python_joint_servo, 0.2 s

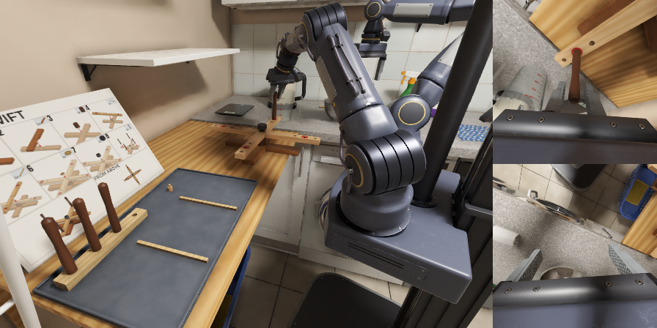R joints -17 -24 -22 106 -29 94 40, 241 -378 256, 0 0 -100, 72 70 0, 110. L joints -46 59 3 53 -27 59 28, 543 -226 175, 39 -21 -90, 46 89 -1, 31. Torso joints 530. Base. Camera 30 700 401, 52 -72 -46, -81 -58 -1
right.servo_j([-0.296, -0.418, -0.377, 1.859, -0.505, 1.642, 0.701])
right.gripper.move(0.110)
left.servo_j([-0.801, 1.034, 0.044, 0.931, -0.479, 1.029, 0.488])
left.gripper.move(0.031)
torso.move(0.530)
base.move(0.000, 0.000, 0.000)

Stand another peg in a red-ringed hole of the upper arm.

right.servo_j([-0.296, -0.419, -0.376, 1.859, -0.506, 1.642, 0.702])
left.servo_j([-0.818, 0.957, 0.048, 0.961, -0.471, 1.079, 0.485])
